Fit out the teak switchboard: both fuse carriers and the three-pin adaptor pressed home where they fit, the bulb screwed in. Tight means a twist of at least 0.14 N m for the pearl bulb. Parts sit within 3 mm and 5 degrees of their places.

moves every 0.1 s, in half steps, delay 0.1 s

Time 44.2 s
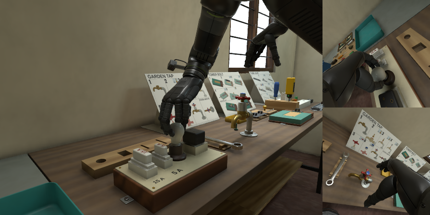C510 R589493441500600500449500586096t515488623i521606624m504606625r487607622l472604602e672456457 L509536385500600500569500572039t514482624i524428626m506428626r490460566l479461560e533458332

L503498499500516500500t502481497i499507499m500507497r500500497l500500497
L503498499500542500500t502476495i499510498m500511496l501500497
L501496498502570501500r500500497
L501496498502594501500t502477494i499512497m500512496r500500497l501499498
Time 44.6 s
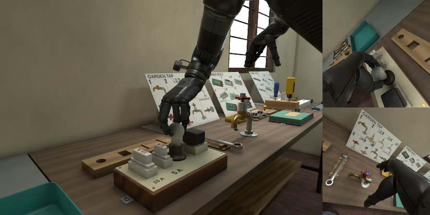C510 R590493441500600500449500586096t515488623i521606624m504606625r487607622l472604602e672456457 L509537385501600499582500557036t515480624i524428626m506429626r490460563l479461557e533458329

L501496498500604500500l501500498
L503496499500596500500t501477494r500500497l500500498e498576391
L502496501500588500500r500500497l500500498e507572404
L503496502500588500500e527530421
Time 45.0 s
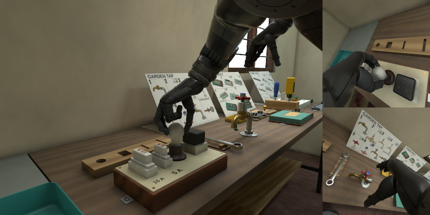C510 R589493441500600500449500586096t515488623i521606624m504606625r487607622l472604602e672456457 L509537385501600500600499490036t516480624i524429625m506429625r490460560l479461554e532470308

L503496502502588501500t500477494r500499498l500499498e540500435
L504496500502588501500
L504496500502584501500
L503496499500580500500r500499499l500499499
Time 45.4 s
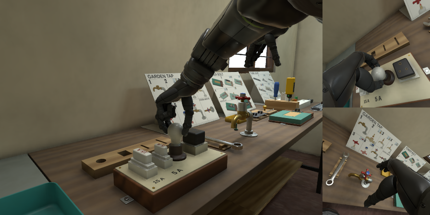C510 R589493441500600500449500586096t515488623i521606624m504606625r487607622l472604602e672456457 L509537385501600500574499433036t515480624i524429625m506429625r490460558l479460552e538474293

L503496499500578500500e501534479
L503496499502578501500e484574483
L503496499501582503500r499499499l500499499e474586496
L504496500499590502500
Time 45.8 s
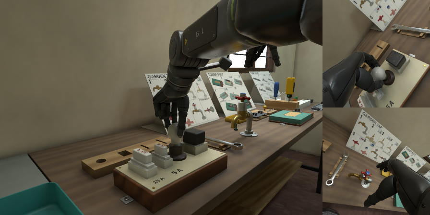C510 R589493441500600500449500586096t515488623i521606624m504606625r487607622l472604602e672456457 L509537385501600500527500404036t515480624i524429625m506429625r490459557l478459551e539482288

L504496500499598502500
L504496500500604500500r500498499
L504496498500612500500
L504496498500606500500t501485497i499507499m500507498r500499500
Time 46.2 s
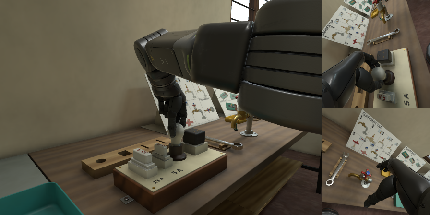C510 R589493441500600500449500586096t515488623i521606624m504606625r487607622l472604602e672456457 L510537386500600500458500409036t515480624i524429625m506429625r490457556l478458551e531498295

L504496498500578500500t500496500i500502500m500502500r500501500
L504496498499538502500t500501500i500499500m500499500
L504496498499488502500t500501500i500499500m500498500r500501500
L503498499497444501500t500501500i500498500m500498500
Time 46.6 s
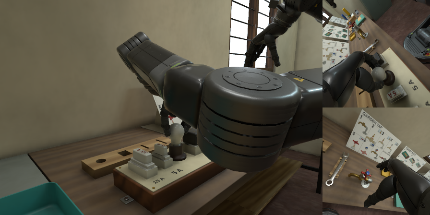C510 R589493441500600500449500586096t515488623i521606624m504606625r487607622l472604602e672456457 L510537386500600501422500437040t515482625i525428626m506428626r490458556l478458551e524511309

L501498498497412501500t500501500i500497500m500497500
L503498499500396500500t500505500i500494500m500494500r500501502l500501501e550402414
L503496499502394501500t500503500r500501506l501503503
L503496499502400501500i499496500r500500505l500501504
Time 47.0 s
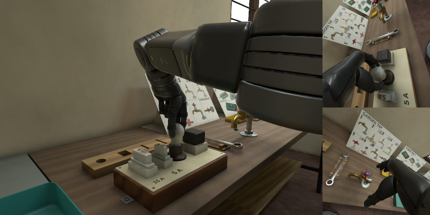C510 R590493441500600500449500586096t515488623i521606624m504606625r487607622l472604602e672456457 L510537385500600499484499401049t514486625i525422626m506422626r490459558l478459552e533493292

L502498501502408501500t501500500r500501503l500501503
L502498501502416501500r500500502l501501505
L502498501502422501500r500500502
L502496501502422501500r500500502l501500504
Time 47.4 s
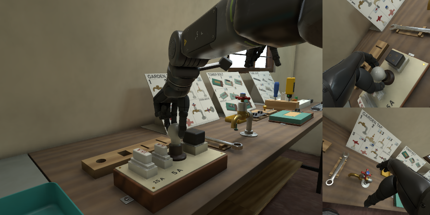C510 R590493441500600500449500586096t515488623i521606624m504606625r487607622l472604602e672456457 L510537385500600499538499408050t515486625i524421626m506421626r490459562l479461557e539482288

L502496501500420500500r500500502l500500502
L502496501500418500500r500500502
L502498501502420501500r500500502
L502498501502424501500e465510546
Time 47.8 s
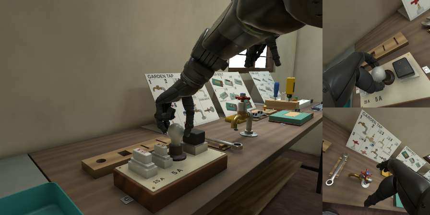C510 R590493441500600500449500586096t515488623i521606624m504606625r487607622l472604602e672456457 L510537385500600499582499443050t515486625i524421626m506421626r490459565l479461559e538476292

L501498498500424500500
L501498498498422499500
L503498499500420500500
L503496502500414500500
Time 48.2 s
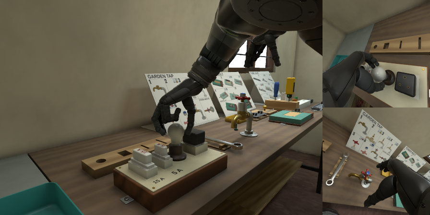C510 R589493441500600500449500586096t515488623i521606624m504606625r487607622l472604602e672456457 L509537385501600500600499495050t515486625i524421626m506421626r490459566l479461559e532474304

L504498500500402500500
L503498499500402500500t500495500i500505500m500506500e510440607
L502498501500418500500
L503496499500446500500t500495500i500505500m500506500
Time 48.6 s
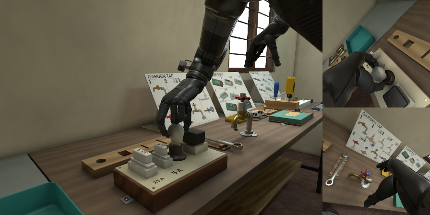C510 R589493441500600500449500586096t515488623i521606624m504606625r487607622l472604602e672456457 L509537385500600500581500559046t515484625i524423626m506424626r490459566l479461559e532460325

L504496498500474500500t500495500i500506500m500506500
Li500506500m500501500
Lt500501500i500503500m500501499
Lt500492498i500503499m500505498
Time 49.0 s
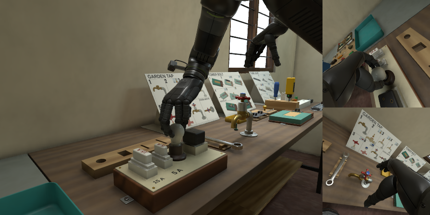C510 R589493441500600500449500586096t515488623i521606624m504606625r487607622l472604602e672456457 L509537385500600500569500572039t515482625i524428626m506427626r490459566l479461559e533458332

Lt501483496i499507498m500509497r500500497l500500498
L503498499500504500500t502476494i499510497m499512496l501500497
L501496498500526500500t501478495r500500497
L501496498500552500500t501478495i499511498m499512497r500500497l501499497
L501496498502580501500
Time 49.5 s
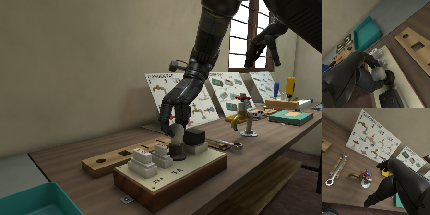C510 R589493441500600500449500586096t515488623i521606624m504606625r487607622l472604602e672456457 L509537385501600500574500567036t516480624i524429625m506429625r490459563l479461557e533458330

L503496499502600501500m500511497r500500497l500500498
L503496499500602500500r500500497l500500498
L503496499500592500500
L503496502500586500500r500499497l500499498e512562411
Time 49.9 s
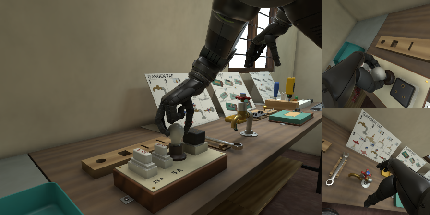C510 R589493441500600500449500586096t515488623i521606624m504606625r487607622l472604602e672456457 L509537385501600500600499508036t516480624i524429625m506429625r490459559l479461554e532467311

L503496502502586501500e534516425
L504496500502588501500e543490437
L504496500500586500500t500477494r499499499l500499499
L503496499500582500500
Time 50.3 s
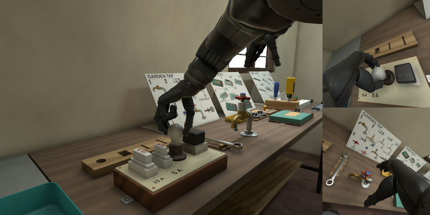C510 R589493441500600500449500586096t515488623i521606624m504606625r487607622l472604602e672456457 L509537385500600500585499448036t516480624i524429626m506429626r490459557l479460552e537474295

L503496499500580500500
L503496499502578501500e497546477
L503496499502578501500e482584484
L503496499500580500500
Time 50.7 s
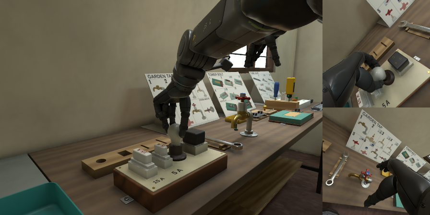C510 R590493441500600500449500586096t515488623i521606624m504606625r487607622l472604602e672456457 L509537386500600500543500410036t515480624i524429626m506429626r490458556l478459551e540478289

L503496499497588501500
L503496499499598502500
L503496499500606500500
L503496499500612500500
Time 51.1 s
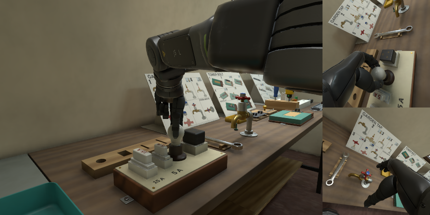C510 R589493441500600500449500586096t515488623i521606624m504606625r487607622l472604602e672456457 L510537386500600500481500402036t515480624i524429626m506429626r490458556l478459551e533494292

L503496499500602500500t500488498i499506499m500506498
L504496498499572502500t500499500i500501500m500501500
L504496498499526502500t500501500i500499500m500499500
L504496498499478502500t500501500i500498500m500498500
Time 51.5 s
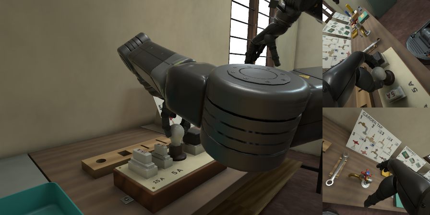C510 R589493441500600500449500586096t515488623i521606624m504606625r487607622l472604602e672456457 L510537386500600501423501436037t515481624i524429626m506428626r490458556l478459551e524511309

L501496498497436501500t500501500i500498500m500498500
L503498499497408501500t500502500i500497500m500497500
L503498499500396500500t500505500i500493500m500494500r500501502l500501502e550404418
L503498499502396501500r500502506l500501503
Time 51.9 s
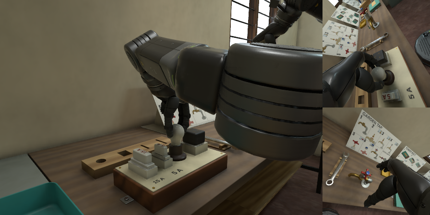C510 R589493441500600500449500586096t515488623i521606624m504606625r487607622l472604602e672456457 L510537385500600499452499413042t515483625i524426626m506426626r490458556l478459551e528502299

L500496500502400501500t500502500
L502498501502410501500i499499500l501501505e537426473
L502498501502418501500t500499500r500500502
L504498500502422501500r500500502l501501504
